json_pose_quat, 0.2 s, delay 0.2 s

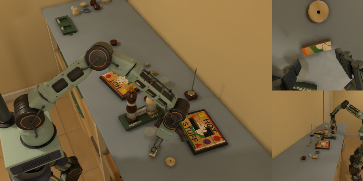R 489 -205 69, -17 22 -96, -77 -64 -1, 82. Base. Camera 97 -806 1135, 30 63 -72, 90 -43 0
{"arm": {"position": [0.489, -0.205, 0.069], "rotation": [0.064, -0.896, 0.420, 0.127], "gripper": 0.082}, "base": [0.000, 0.000, 0.000]}

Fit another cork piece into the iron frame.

{"arm": {"position": [0.488, -0.203, 0.065], "rotation": [0.005, -0.907, 0.421, 0.007]}}
